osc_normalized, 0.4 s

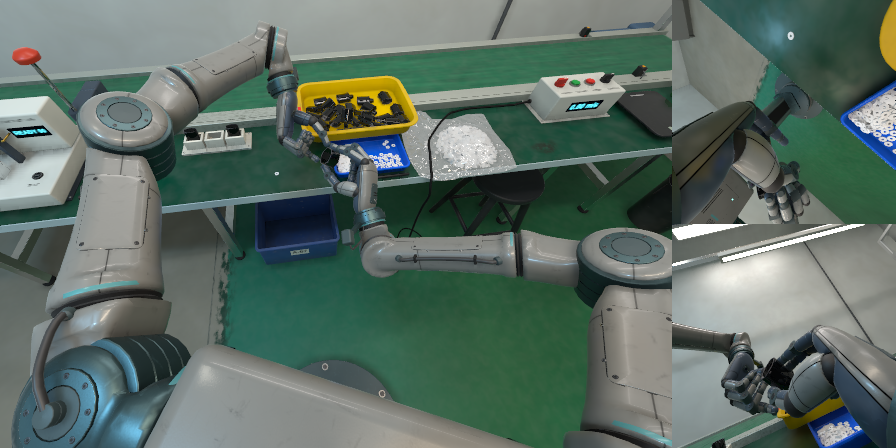R 529 145 159, 45 89 -1, 68 -33 66, 29, tips 15 25 122, 23 69 123, 6 69 123, -8 29 64, -17 31 57. L 573 189 133, -14 -88 -45, 61 -44 66, 11, tips 15 -26 122, 15 -69 123, 6 -36 87, -9 -31 78, -19 -32 70. Camera 118 19 572, 52 15 -84, 28 -96 0

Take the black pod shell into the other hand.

[-0.007, 0.024, -0.006, 0.020, 0.034, 0.000, 0.69, 0.000, 0.000, 0.000, 0.000, 0.000, 0.000, 0.000, 0.000, 0.000, 0.000, 0.000, 0.000, 0.000, 0.000, 0.000, 0.019, 0.339, -0.050, 0.501, -0.269, -0.297, 0.75, 0.000, 0.000, 0.000, 0.000, 0.000, 0.000, 0.000, 0.000, 0.000, 0.000, 0.000, 0.000, 0.000, 0.000, 0.000]
